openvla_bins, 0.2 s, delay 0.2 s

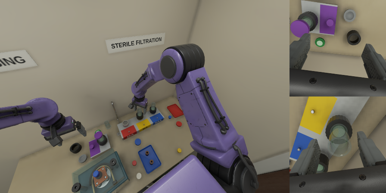R -34 103 712, -1 73 69, -92 -27 28, 68. L -349 198 466, 0 73 69, -90 30 -32, 94. Base. Camera 696, 0 -73 -69

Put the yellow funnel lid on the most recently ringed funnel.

162 113 134 128 118 120 174 128 128 128 128 128 128 255 128 128 128
